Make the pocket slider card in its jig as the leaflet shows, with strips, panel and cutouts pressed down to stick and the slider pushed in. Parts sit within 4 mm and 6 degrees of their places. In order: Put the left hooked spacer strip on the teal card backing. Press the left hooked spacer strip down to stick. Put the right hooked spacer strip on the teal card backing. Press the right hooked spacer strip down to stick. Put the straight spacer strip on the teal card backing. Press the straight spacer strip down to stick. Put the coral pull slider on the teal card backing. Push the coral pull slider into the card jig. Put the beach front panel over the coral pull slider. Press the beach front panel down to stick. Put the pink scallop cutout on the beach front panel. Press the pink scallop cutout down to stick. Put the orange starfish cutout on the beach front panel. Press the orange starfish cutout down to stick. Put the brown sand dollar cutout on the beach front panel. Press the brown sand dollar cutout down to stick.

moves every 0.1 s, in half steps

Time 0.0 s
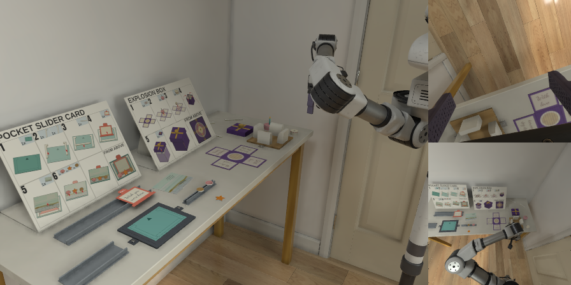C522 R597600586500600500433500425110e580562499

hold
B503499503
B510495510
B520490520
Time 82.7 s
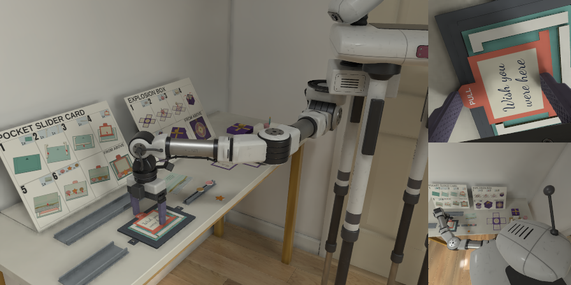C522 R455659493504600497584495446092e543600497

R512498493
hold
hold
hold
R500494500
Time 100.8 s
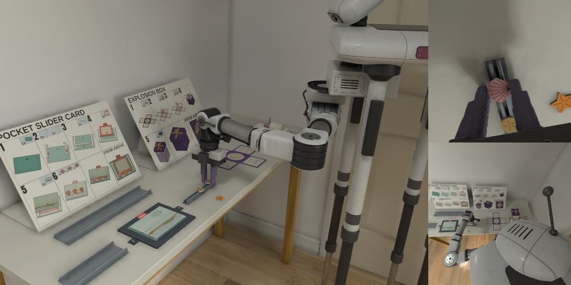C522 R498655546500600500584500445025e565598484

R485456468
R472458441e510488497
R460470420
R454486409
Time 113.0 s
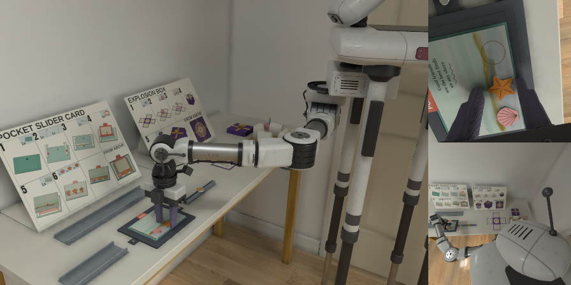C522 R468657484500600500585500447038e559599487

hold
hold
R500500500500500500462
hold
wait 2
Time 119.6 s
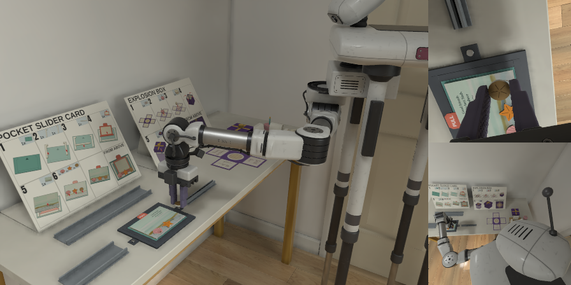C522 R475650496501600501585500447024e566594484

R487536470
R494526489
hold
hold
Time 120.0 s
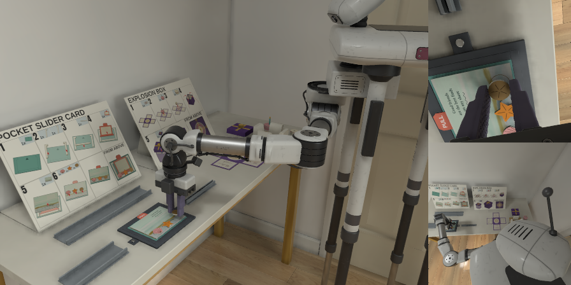C522 R474654493500600500585500447024e565597485

hold
R500508500
R502514499
R502516499
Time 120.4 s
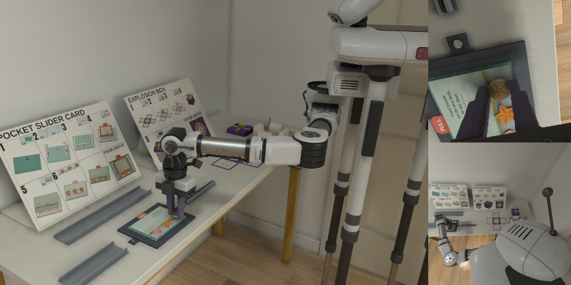C522 R474656493500600500585500447024e565597485

R500514500
R498510501
R500506500500502500510
R500502500500502500507
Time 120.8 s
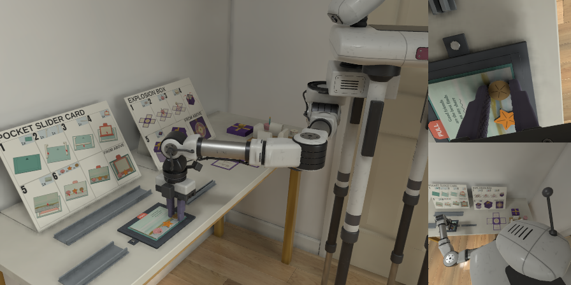C522 R474658493500600500584500446024e565598485

hold
hold
hold
hold
R500498500
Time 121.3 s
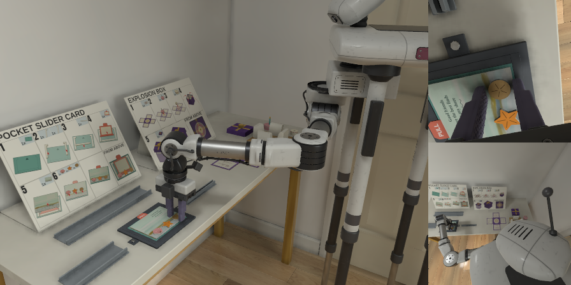C522 R474658493500600500584500446031e565598485

R500492500
R500488500500500500469
R500490500
hold
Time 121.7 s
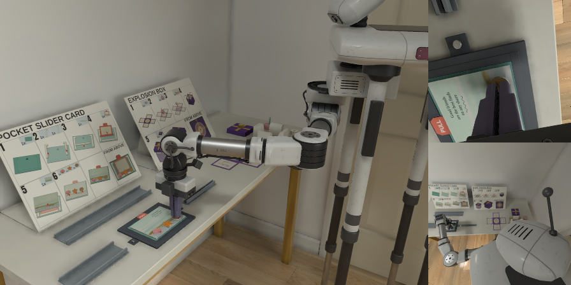C522 R474656493500600500584500446000e565597485

hold
R500502500
R500504500
R500508500
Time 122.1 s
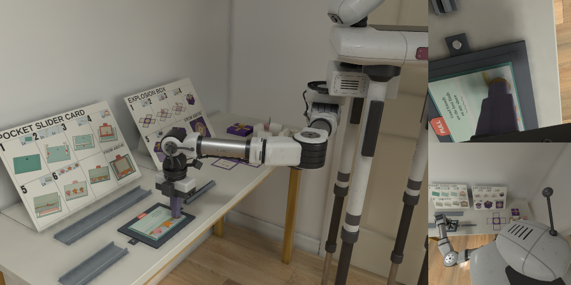C522 R474656493500600500584500446000e565598485

R500512500
R500512500
R500510500
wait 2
R500502500
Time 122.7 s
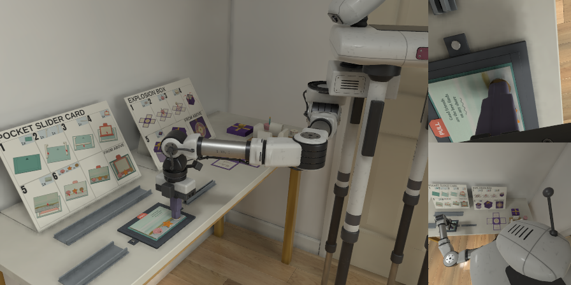C522 R474657493500600500584500446000e565598485

R500492500
R500472500
R500450503500500500540
R495434509500500500540
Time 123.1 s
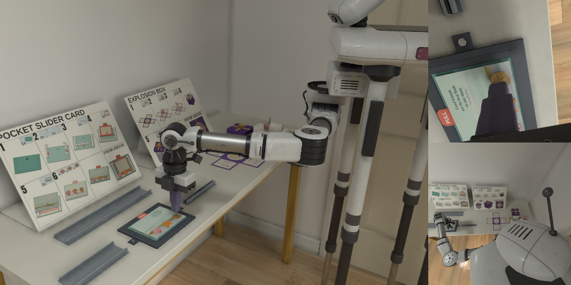C522 R474650494500600500584500446000e565595485

R490424516500500500540
R483422524500500500540
R481428528500500500540
R481444525500500500540
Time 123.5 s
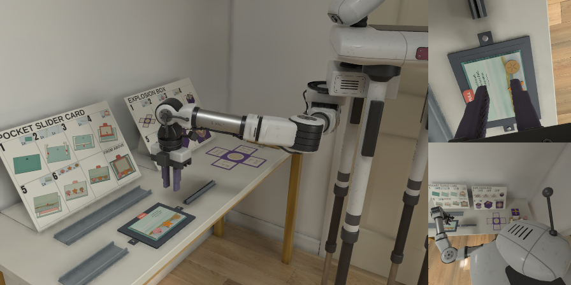C522 R471634499500600500584500446033e561587487

R486460521500500500540
R491478512500500500540
R497494505500500500540
R500502500500500500540
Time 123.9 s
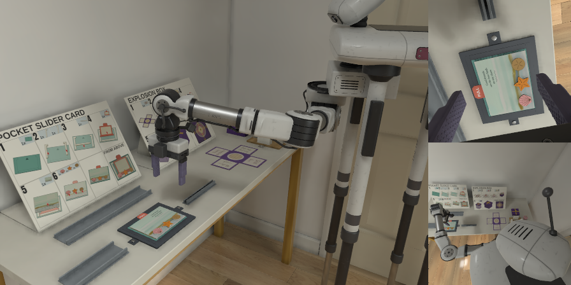C522 R469630501500600500584500446091e559584489

hold
R500500500
hold
hold
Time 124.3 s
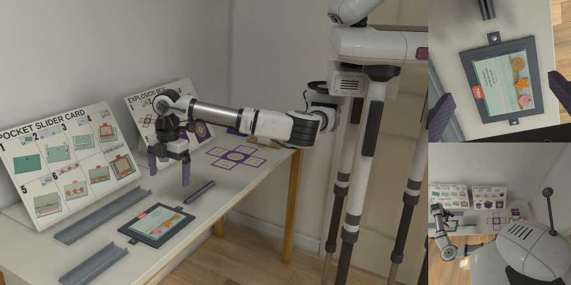C522 R469630501500600500584500446109e559584489

hold
hold
hold
hold
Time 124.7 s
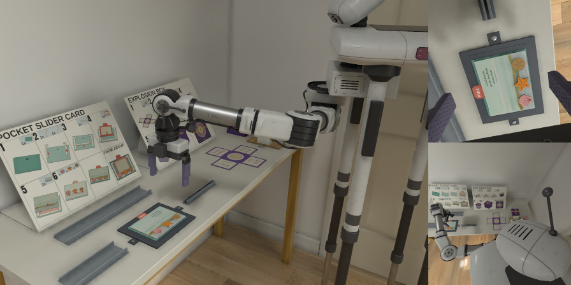C522 R469630501500600500584500446109e559584489

hold
hold
hold
hold
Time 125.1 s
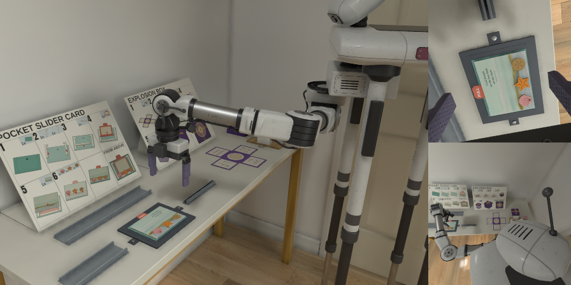C522 R469630501500600500584500446109e559584489

done
